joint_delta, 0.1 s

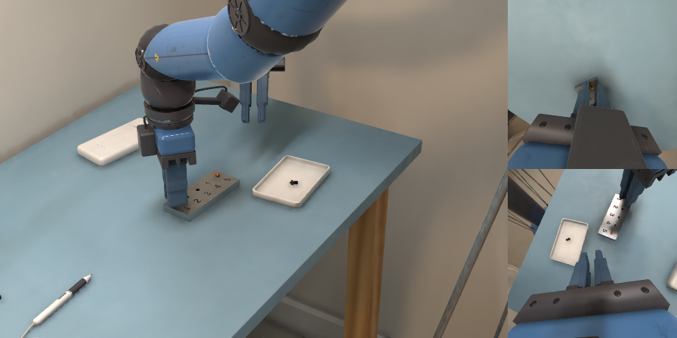R joints 10 34 39 26 -96 48, 532 -193 84, -29 50 -82, 87 50 0, 14. L joints -26 36 32 0 -68 75, 551 -13 30, 0 0 -100, 76 -66 0, 14. Torso joints 816. Camera -119 785 704, 47 -71 -52, -84 -55 -2

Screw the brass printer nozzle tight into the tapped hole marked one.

R500501499500501500500 L500503493499502766500
